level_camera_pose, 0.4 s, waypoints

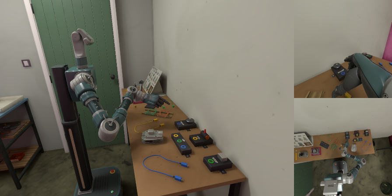R 85 421 1009, 64 69 34, 68 -31 -66, 72, tips 15 -12 123, 15 106 124, 6 44 74, -10 40 66, -21 39 60. Base. Camera 581, -2 35 94, 100 5 0
R521605502564569534568469434072t500500500i500500500m500500500r500500500l500500500 B500500500

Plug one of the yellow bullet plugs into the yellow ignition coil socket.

R514617495559574533548500412072
